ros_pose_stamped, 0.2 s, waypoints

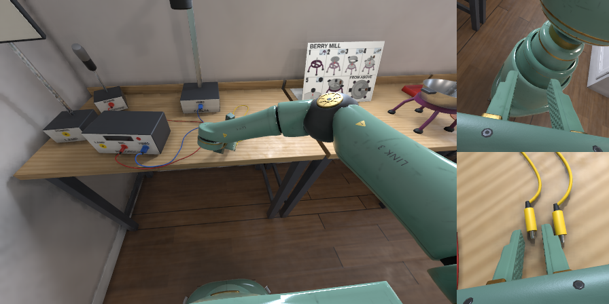R 618 -44 16, 58 -27 -77, -43 -90 -1, 22. L 77 324 31, 7 -81 -59, -97 -19 14, 36. Base. Head -5 48. Camera 157 -7 479, 67 -6 -74, -9 -100 0
right_pose: {position: {x: 0.6178, y: -0.0437, z: 0.0157}, orientation: {x: 0.917, y: -0.206, z: 0.334, w: 0.071}}
right_gripper: {position: 0.0221}
left_pose: {position: {x: 0.0769, y: 0.3237, z: 0.0311}, orientation: {x: 0.707, y: -0.542, z: 0.308, w: 0.334}}
left_gripper: {position: 0.0358}
base: {forward: 0.0000, left: 0.0000, turn_left: 0.000}
head: {pan: -0.091, tilt: 0.839}

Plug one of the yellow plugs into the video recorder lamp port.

right_pose: {position: {x: 0.6175, y: -0.0435, z: 0.0137}, orientation: {x: 0.917, y: -0.206, z: 0.333, w: 0.071}}
right_gripper: {position: 0.0220}
left_pose: {position: {x: 0.0770, y: 0.3238, z: 0.0310}, orientation: {x: 0.707, y: -0.542, z: 0.308, w: 0.334}}
